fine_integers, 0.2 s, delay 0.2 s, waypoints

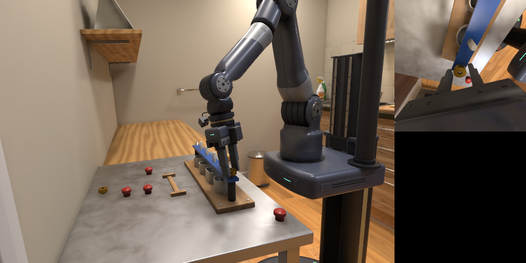R 402 153 107, -10 14 -98, -80 -60 0, 39. Base. Camera 644 725 342, -26 -95 -20, -96 27 -6
40158,15275,10749,-27256,13711,2388,3907,0,0,0

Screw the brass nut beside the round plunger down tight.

40129,15368,10606,-30898,5149,252,3907,-7,18,4
